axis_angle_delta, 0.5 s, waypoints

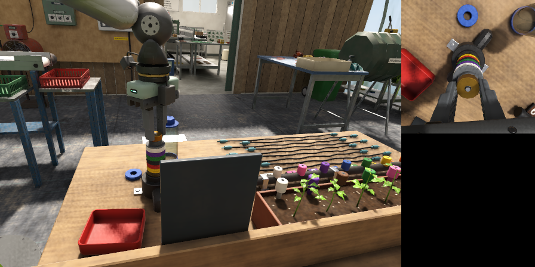R 668 -245 167, 1 -1 -100, 73 68 0, 28. Camera 638 -741 397, 24 87 -42, 97 -24 6

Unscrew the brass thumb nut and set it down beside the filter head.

position: 0.0 0.0 0.0; rotation: 0.00 0.00 1.00 3.3; gripper: 0.0
